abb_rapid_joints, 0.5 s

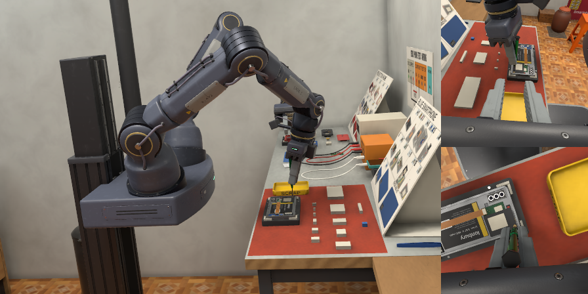R joints -3 57 29 92 -36 63 -115, 423 -9 855, -25 6 -97, 24 97 0, 8. L joints 30 32 6 104 40 70 43, 421 176 963, 1 -91 -42, -100 0 0, 24. Torso joints 506. Base. Camera 486 -1441 1286, -18 96 -22, 98 16 -10
T_ROB_R: MoveAbsJ [-3.1,56.6,28.6,91.5,-36.3,63.3,-114.7], vmax, fine, tool0;
T_ROB_R: g_MoveTo 8.3;
T_ROB_L: MoveAbsJ [29.6,31.9,6.5,104.4,39.9,69.9,43.3], vmax, fine, tool0;
T_ROB_L: g_MoveTo 24.2;
Set_torso [506.1];
Set_base [0.0,0.0,0.0];

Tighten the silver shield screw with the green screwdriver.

T_ROB_R: MoveAbsJ [-3.2,50.6,22.6,99.1,-29.6,49.3,-86.3], vmax, fine, tool0;
T_ROB_R: g_MoveTo 0.0;
Set_base [0.0,0.1,0.0];
